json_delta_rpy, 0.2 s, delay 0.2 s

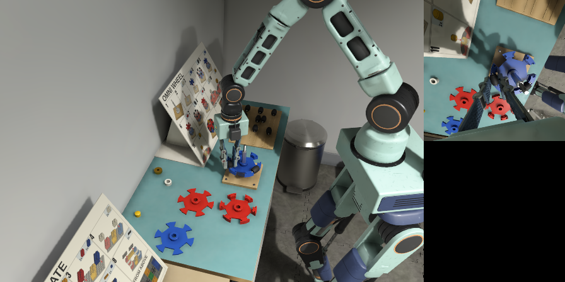R 422 -172 77, 0 2 -100, -99 -15 0, 21. Base. Camera 603 796 996, -10 -76 -65, -99 12 0

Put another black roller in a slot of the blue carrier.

{"arm": {"grip": 0.22}}
